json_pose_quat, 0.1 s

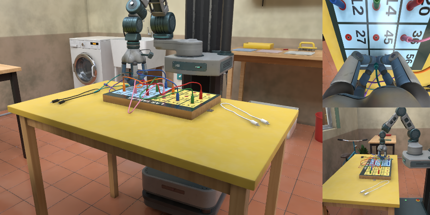R 370 -149 60, 0 0 -100, 63 -78 0, 6, tips 0 -11 153, 10 0 153, 0 14 155, -15 0 155. Base. Camera 1447 556 349, -84 -44 -31, -46 89 -1
{"arm": {"position": [0.370, -0.149, 0.060], "rotation": [0.002, 0.942, 0.335, 0.001], "gripper": 0.006, "thumb": [0.000, -0.011, 0.153], "index": [0.010, 0.000, 0.153], "middle": [0.000, 0.014, 0.155], "ring": [-0.015, 0.000, 0.155]}, "base": [0.000, 0.000, 0.000]}

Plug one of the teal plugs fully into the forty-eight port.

{"arm": {"position": [0.369, -0.149, 0.057], "gripper": 0.000, "thumb": [0.000, 0.007, 0.141], "index": [-0.020, 0.000, 0.130], "middle": [0.000, -0.020, 0.129], "ring": [0.020, 0.000, 0.128]}}
